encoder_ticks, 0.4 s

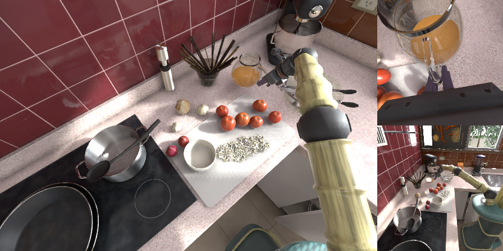R joints 31 66 -39 46 65 63 111, 653 -468 999, 50 0 -86, -1 -100 0, 11. Torso joints 697. Camera 392 148 1602, 43 -29 -85, -64 -77 -6
2405,2803,1604,2572,2793,2762,3308,11,697

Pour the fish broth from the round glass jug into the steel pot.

2443,2734,1607,2609,2777,2808,3273,0,697
